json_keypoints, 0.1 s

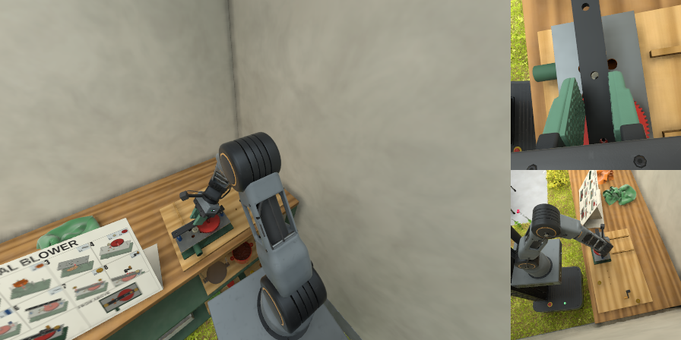R 451 143 131, -8 68 -73, 99 12 1, 25. Base. Camera 12 125 737, 64 -37 -67, -50 -87 0
{"arm": {"points": [459.8, 61.8, 218.6, 428.5, 140.2, 130.5, 472.9, 145.6, 130.8]}, "base": [0.0, 0.0, 0.000]}

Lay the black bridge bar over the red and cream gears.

{"arm": {"points": [458.8, 61.4, 217.4, 439.6, 141.2, 129.3, 459.4, 143.7, 129.5]}}
